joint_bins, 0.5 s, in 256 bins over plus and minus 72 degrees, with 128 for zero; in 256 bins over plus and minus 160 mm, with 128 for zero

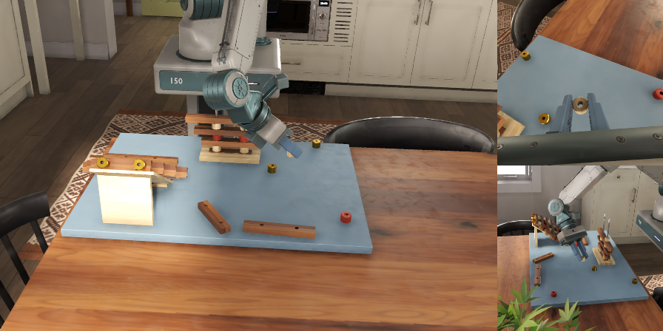R joints -27 56 -25 89 64 78 30, 558 240 874, -35 62 -70, 87 49 1, 20. Torso joints 535. Camera 1604 166 1402, -88 -2 -48, -3 100 3

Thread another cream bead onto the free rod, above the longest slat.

133 107 119 152 116 133 116 0 129
